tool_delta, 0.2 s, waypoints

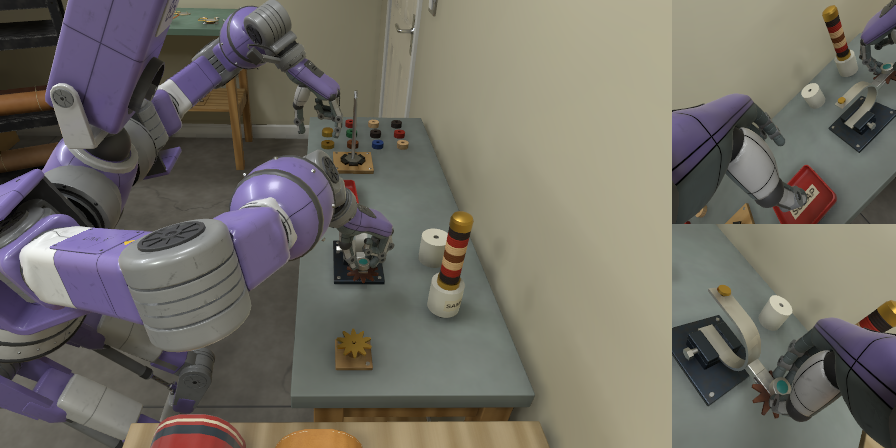R 58 533 627, 0 100 0, 91 0 41, 17, tips 15 30 124, 24 63 125, 6 63 125, -10 42 57. L -27 407 896, 0 100 0, -97 0 24, 38, tips 15 -10 125, 15 -83 125, 6 -43 75, -10 -40 66. Base. Camera 629, 1 59 81, 100 -2 0

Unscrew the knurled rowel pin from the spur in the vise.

R501500499500501456485t501511497i499494498m500495498r500500500 L500500500500500500501t500500500i500500500m500500500r500500499 B500500500
